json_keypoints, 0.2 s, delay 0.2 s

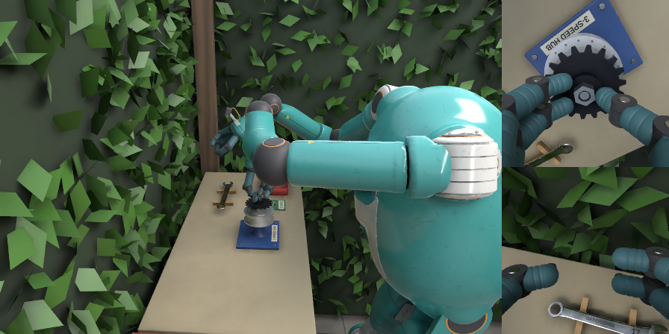R 553 -335 192, 77 21 -60, 26 -96 0, 40, tips 0 -29 130, 12 28 130, -12 28 130. L 399 -139 134, 0 0 -100, 62 79 1, 19, tips 0 17 145, 12 -19 147, -12 -18 147. Base. Camera 355 895 652, 6 -92 -39, -100 -6 -1
{"right": {"points": [460.2, -360.9, 263.9, 544.9, -306.4, 192.2, 560.7, -364.2, 191.9], "thumb": [0.0, -29.2, 129.5], "index": [11.5, 27.8, 130.3], "middle": [-11.5, 27.8, 130.3]}, "left": {"points": [398.8, -139.6, 253.9, 411.3, -123.9, 134.0, 387.5, -154.2, 133.8], "thumb": [0.0, 17.4, 145.1], "index": [11.5, -19.0, 146.8], "middle": [-11.5, -17.6, 146.5]}, "base": [0.0, 0.0, 0.000]}

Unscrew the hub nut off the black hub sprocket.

{"right": {"points": [460.3, -360.9, 263.8, 545.0, -306.3, 192.1, 560.8, -364.3, 191.9], "thumb": [0.0, -29.8, 129.5], "index": [11.5, 28.1, 130.4], "middle": [-11.5, 28.1, 130.4]}, "left": {"points": [399.5, -141.7, 253.9, 421.0, -140.8, 133.9, 379.0, -140.2, 133.8], "thumb": [0.0, 19.8, 145.1], "index": [11.5, -19.9, 146.8], "middle": [-11.5, -18.4, 146.5]}, "base": [0.1, 0.1, 0.000]}
